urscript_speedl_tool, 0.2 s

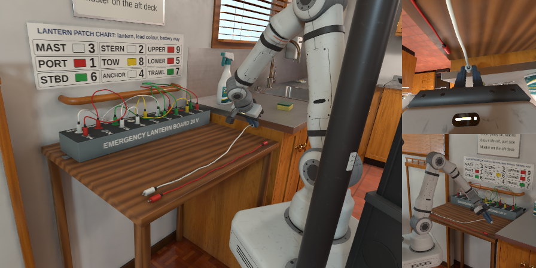R 235 311 1042, 46 71 53, -73 -3 68, 13. Base. Camera 392, 2 33 94, 100 -6 0

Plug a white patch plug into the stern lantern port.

speedl(in_tool([-0.018, 0.134, -0.192, 0.05, 0.55, 0.33]), a=5)
rq_move(240)
set_base([0.000, 0.000, 0.00])
